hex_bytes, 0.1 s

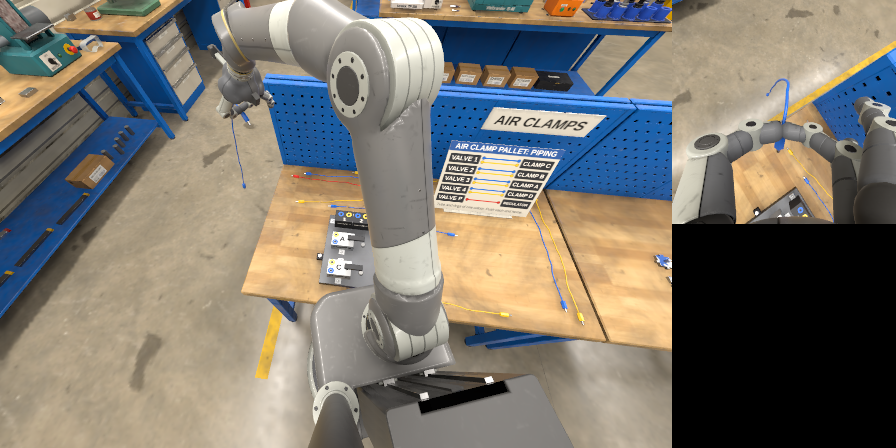R -296 443 686, -37 84 40, 67 -6 74, 0, tips 0 -12 159, 30 94 177, 0 6 161, -30 94 176. Base. Camera 895, 0 85 52, 100 0 0

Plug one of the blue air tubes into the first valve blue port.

72E8D0747800800800FFF8008277D98008008008007D97CC800800800800800800
